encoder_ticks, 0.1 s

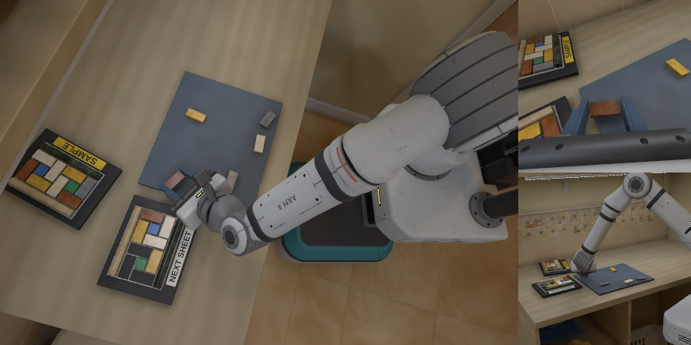R joints -26 42 108 -88 50 -37, 657 106 50, 61 -55 -57, -67 -74 0, 44. Torso joints 499. Camera 592 313 733, -16 -32 -94, -99 1 16
1747,2531,3273,1042,2618,1627,44,499

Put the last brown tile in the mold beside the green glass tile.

1727,2514,3243,1051,2599,1564,40,499
